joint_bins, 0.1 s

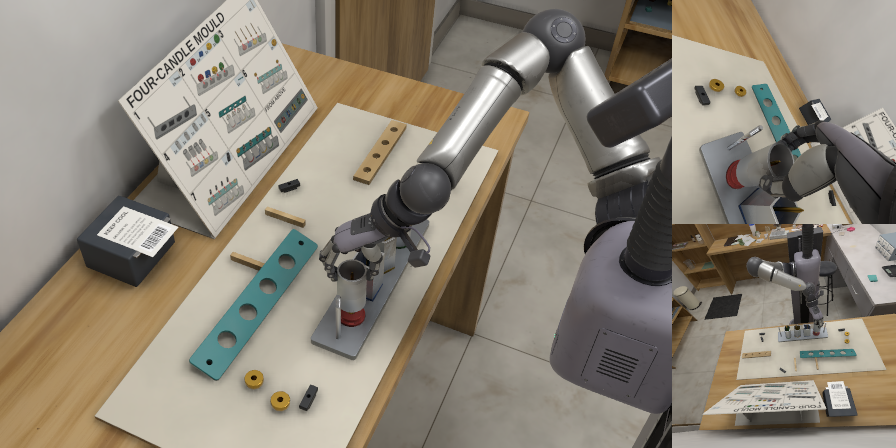R joints 133 33 56 126 -104 -51 79, 439 12 127, 0 0 -100, 94 34 0, 40, tips 13 14 104, 20 67 105, 5 67 105, -8 36 47. Torso joints 683. Base. Camera 123 739 1063, 30 -63 -72, -90 -43 0

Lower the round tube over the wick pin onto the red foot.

127 127 128 128 126 128 130 80 128 128 128 128 128 128 128 128 128 128 128 128 128 128 128 128
